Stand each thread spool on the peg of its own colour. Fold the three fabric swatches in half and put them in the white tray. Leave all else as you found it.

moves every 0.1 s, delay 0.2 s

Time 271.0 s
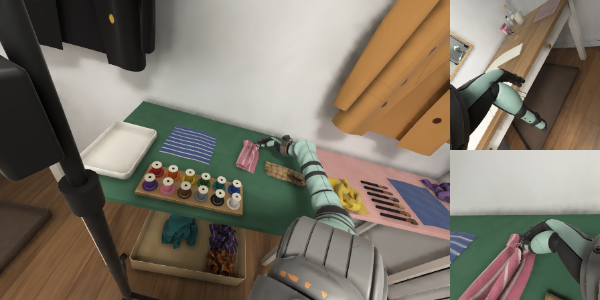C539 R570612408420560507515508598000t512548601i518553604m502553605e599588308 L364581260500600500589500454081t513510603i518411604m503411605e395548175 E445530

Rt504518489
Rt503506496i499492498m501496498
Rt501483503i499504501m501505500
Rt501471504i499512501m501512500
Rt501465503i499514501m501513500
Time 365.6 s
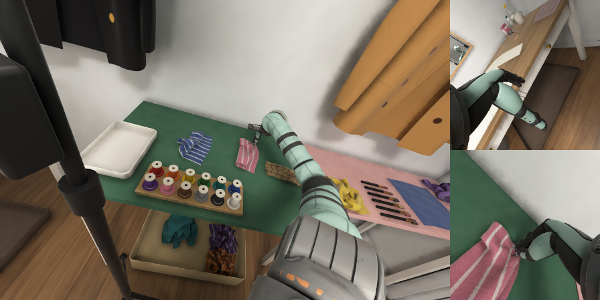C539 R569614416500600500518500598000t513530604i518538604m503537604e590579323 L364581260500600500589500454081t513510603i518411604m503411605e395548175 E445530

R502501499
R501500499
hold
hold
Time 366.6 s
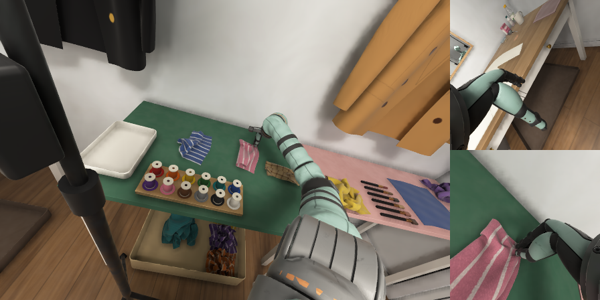C539 R570616416500600500519500598002t512529604i519543606m503545605e590579323 L364581260500600500589500454081t513510603i518411604m503411605e395548175 E445530

Rt500493500i498509499m500507499
hold
hold
Ri500501500
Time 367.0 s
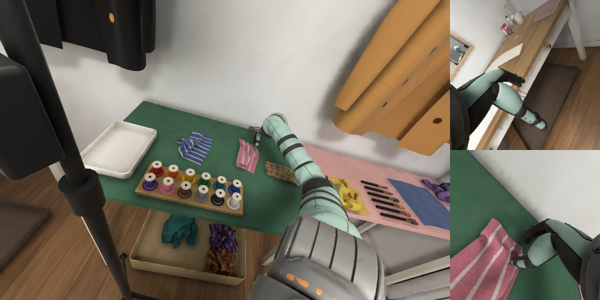C539 R570616416500600500519500598043t513511604i518566605m503567605e590579323 L364581260500600500589500454081t513510603i518411604m503411605e395548175 E445530

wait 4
R501497499
R501495499
R501493499
R501491499
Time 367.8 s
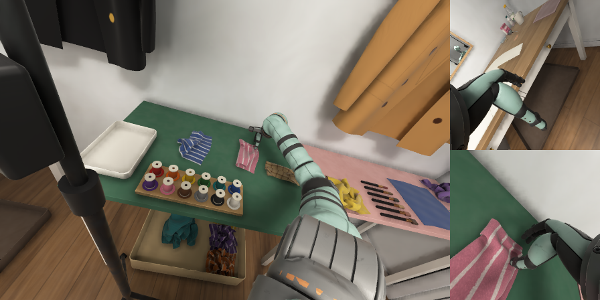C539 R570616416500600500519500598044t513511604i518568605m503568605e590579323 L364581260500600500589500454081t513510603i518411604m503411605e395548175 E445530

R500490499
R499489499
R497489499
R494491498
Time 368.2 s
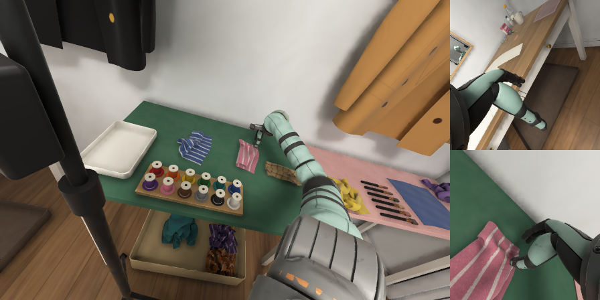C539 R570612417500600500518500598044t513511604i518568605m503568605e591578323 L364581260500600500589500454081t513510603i518411604m503411605e395548175 E445530

R491493498
R490496498
R490498497
R491500497
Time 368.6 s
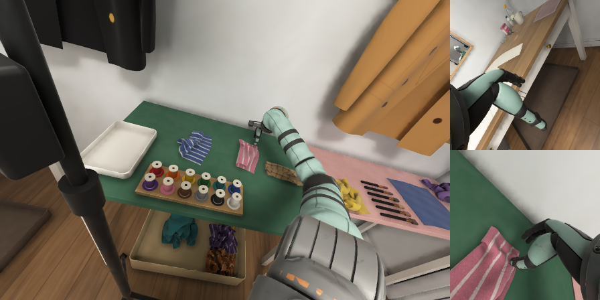C539 R567610416500600500518500598044t513511604i518568605m503568605e590577324 L364581260500600500589500454081t513510603i518411604m503411605e395548175 E445530

R493501497
R495501498
R496500498
R497500498
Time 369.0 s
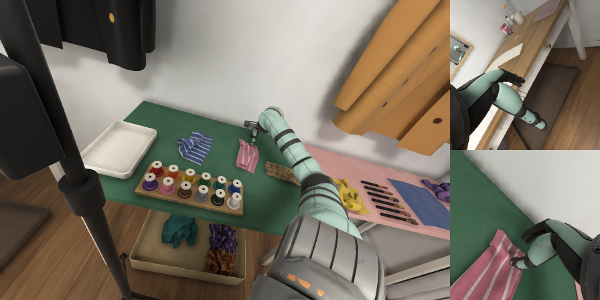C539 R564611416500600500519500598044t513511604i518568605m503568605e589578324 L364581260500600500589500454081t513510603i518411604m503411605e395548175 E445530

hold
hold
R500498498
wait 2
R500500498
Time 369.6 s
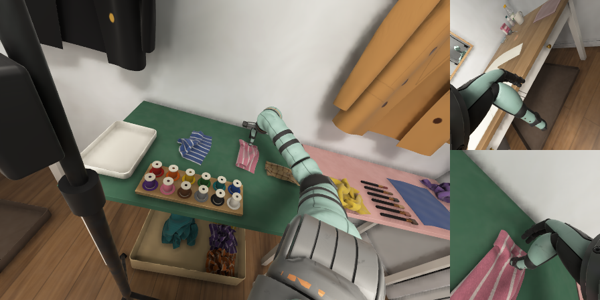C539 R562612415500600500519500598044t513511604i518568605m503568605e589578324 L364581260500600500589500454081t513510603i518411604m503411605e395548175 E445530

R500502498
R500505498500499500500
R499507497
R499507497500499500500
R500507497
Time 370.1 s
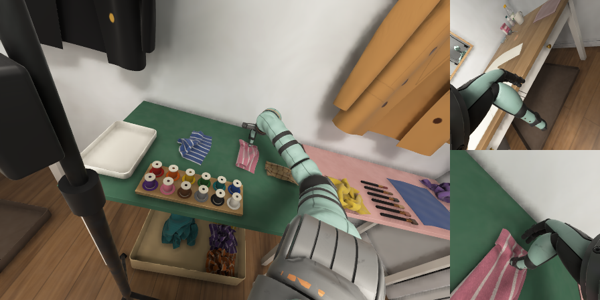C539 R562614415500600500518500598044t513511604i518568605m503568605e589579324 L364581260500600500589500454081t513510603i518411604m503411605e395548175 E445530

R500506498
R500503499
R500500499
hold
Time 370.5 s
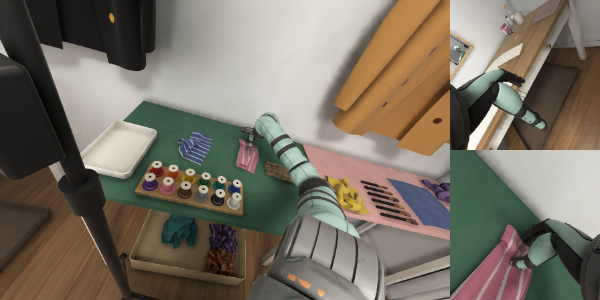C539 R562618415500600500517500599044t513511604i518568605m503568605e589581323 L364581260500600500589500454081t513510603i518411604m503411605e395548175 E445530

hold
hold
R501499499
R501500499
R500501498
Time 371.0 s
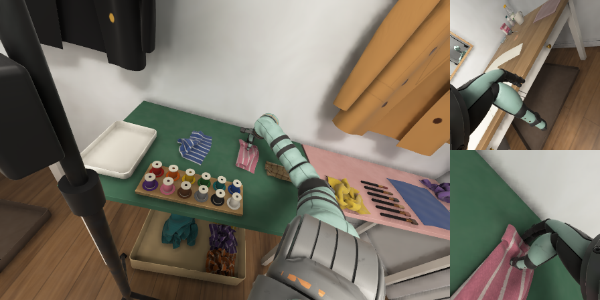C539 R562618415500600500517500599044t513511604i518568605m503568605e588581323 L364581260500600500589500454081t513510603i518411604m503411605e395548175 E445530

R500501498
R500501499
R500501499
hold
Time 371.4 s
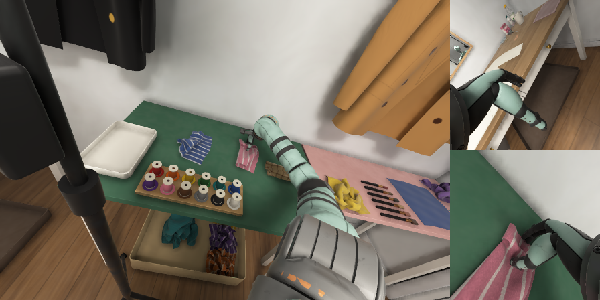C539 R562619415500600500517500599044t513511604i518568605m503567605e588581323 L364581260500600500589500454081t513510603i518411604m503411605e395548175 E445530

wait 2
Rt500505500i500495500m500496500
R500501498
R500501497m500495500
R500501497t500505500i500495500m500496500
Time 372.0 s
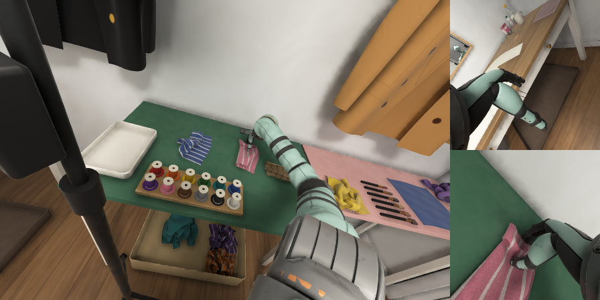C539 R562619415500600500517500599041t512512604i518566605m503565605e588582324 L364581260500600500589500454081t513510603i518411604m503411605e395548175 E445530

Ri500495500m500496500
R501502497t501504500i500495500m500496500
Rt501505500i500494500m500496500
R500502497i500494500m500496501
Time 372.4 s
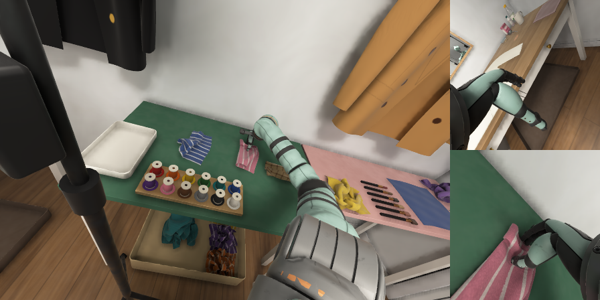C539 R562619414500600500517500599035t512514604i518563606m503561605e589582323 L364581260500600500589500454081t513510603i518411604m503411605e395548175 E445530

R500502497t500505500i500493499m500496500
R500502497t501505500i500497499m500495500
R500502496t501505500m500494500
Rt501505500m500495500
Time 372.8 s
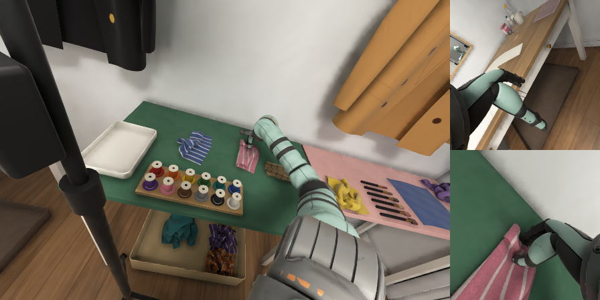C539 R562619413500600500517500599028t512517605i518559606m503557605e589582323 L364581260500600500589500454081t513510603i518411604m503411605e395548175 E445530

R501503497t501505500m500495500
Rt501505500i500501500m500494500
R501502497t501506500m500494500
Rm500494500
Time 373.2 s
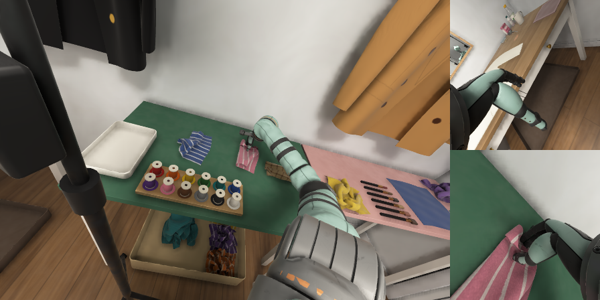C539 R561619412500600500517500599021t512521605i518559605m503551606e590582322 L364581260500600500589500454081t513510603i518411604m503411605e395548175 E445530

R500503498t500506499m500498499
Rt500506500
R501502497
R501502498t500505500
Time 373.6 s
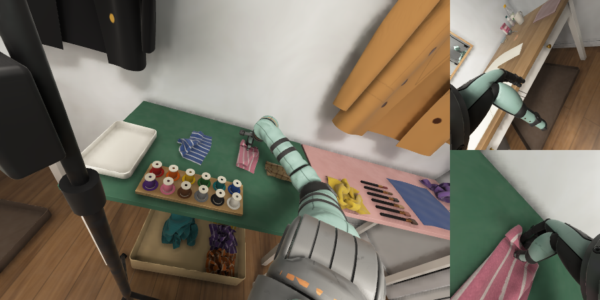C539 R561619412500600501517499599016t513526605i518559605m503550606e590582322 L364581260500600500589500454081t513510603i518411604m503411605e395548175 E445530

Rt500505500
Rt500506499
Rt500503499
Rt501510496i500494499m500496499
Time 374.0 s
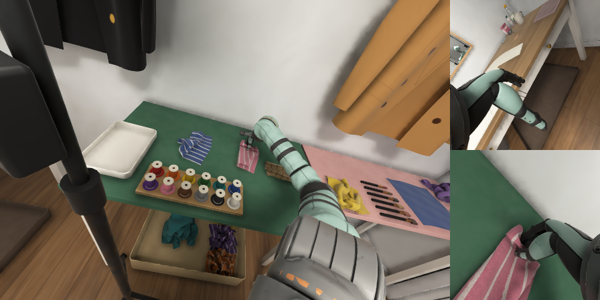C539 R560620412500600500516500599011t513530605i518559605m503549605e590583322 L364582259500600500589500455081t513510603i518411604m503411605e395549174 E445530

Rt502518492i500489497m501493497
Rt503523490i500486496m501492497
hold
Rt502517492m500493497
hold
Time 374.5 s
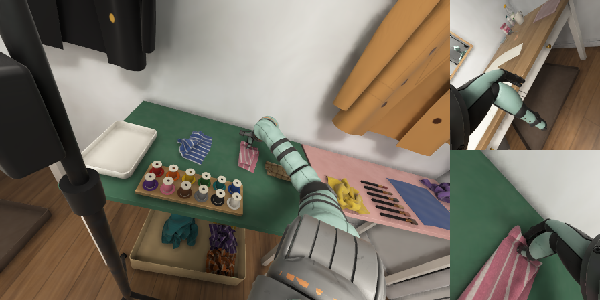C539 R561619412500600500517500599001t513537602i518553604m504548605e590582322 L364581260500600500589500454081t513510603i518411604m503411605e395548175 E445530

R500499499
hold
Rm501492497
R500498498
R500496498
R500493498
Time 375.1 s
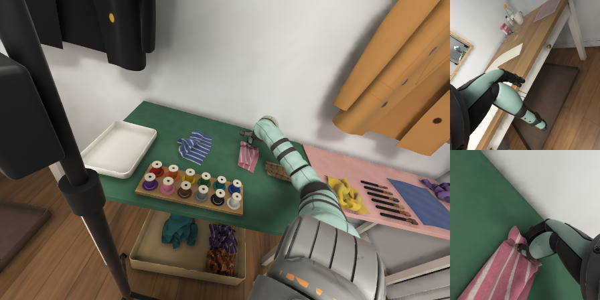C539 R561619412500600500517500599000t513538602i518552604m503548605e590582321 L364581260500600500589500454081t513510603i518411604m503411605e395548175 E445530

R500491497
R500489497i499492498
R500488496
R500487496t502517492
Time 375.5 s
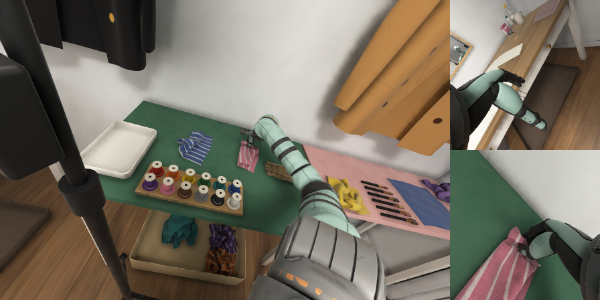C539 R561617411500600500517500599000t514538602i518552603m504548605e591581321 L364581260500600500589500454081t513510603i518411604m503411605e395548175 E445530

R500486496m500491496
R499486496
R499487495i500492497
R499486494i500491497
